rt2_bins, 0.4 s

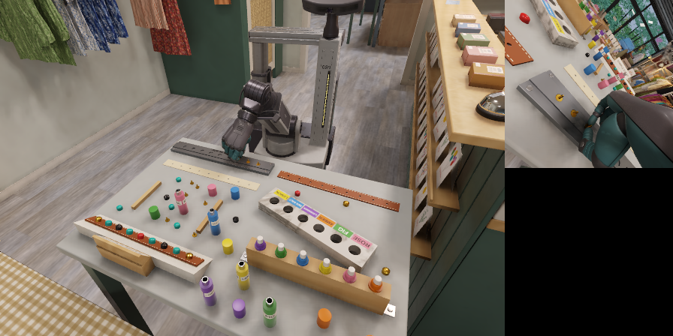R 525 -27 11, -2 -23 -97, 100 -9 0, 0, tips 18 37 104, 19 57 103, 7 34 77, -8 30 70, -18 31 62. Base. Camera 1221 309 581, -73 -29 -62, -34 94 -5

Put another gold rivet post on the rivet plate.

0 128 131 128 128 128 128 255 128 128 128 128 128 128 128 128 128 128 128 128 128 128 128 128 128 128
